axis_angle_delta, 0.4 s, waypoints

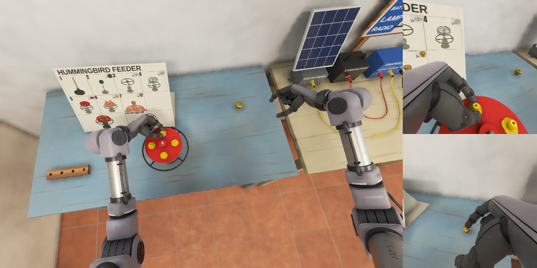R 521 -331 228, -9 62 -78, 99 0 -11, 32, tips 15 14 125, 23 78 126, 5 44 74, -11 40 66, -27 38 59. L 520 108 150, -17 -65 -74, -98 14 10, 6, tips 16 -31 125, 21 -57 126, 5 -45 62, -12 -43 56, -28 -40 51. Base. Camera 215 -8 855, 36 -5 -93, -15 -99 0

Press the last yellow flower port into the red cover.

right position: 0.0 0.0 0.0; thumb: 0.0 -0.1 0.0; index: 0.0 0.0 0.0; middle: 0.0 0.0 0.0; ring: 0.0 0.1 0.0; little: 0.0 0.0 0.0
left position: 0.5 3.3 3.3; rotation: 0.62 -0.14 0.77 0.7; gripper: 1.5; thumb: -0.1 0.7 0.0; index: 0.1 -1.0 0.0; middle: 0.0 0.1 0.5; ring: 0.0 0.2 0.4; little: 0.0 0.1 0.4
base: 0.0 0.0 0.0
